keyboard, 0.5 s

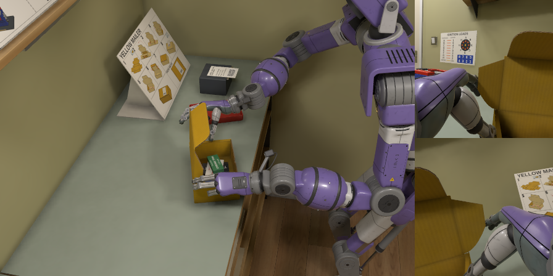R -74 1003 1345, -55 63 -56, -83 -34 44, 96, tips 22 -11 124, 24 105 125, 7 106 126, -10 40 65. L -34 1004 1073, -62 62 48, 78 45 44, 70, tips 12 -8 125, 24 -94 125, 6 -93 126, -10 -40 66. Base. Camera 1921, -2 61 79, 100 4 0

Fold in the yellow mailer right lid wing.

R> thumb -5 -1 -1 L> d2 w1 k1 z3 thumb 5 -16 2 index 0 1 0 middle 0 7 0
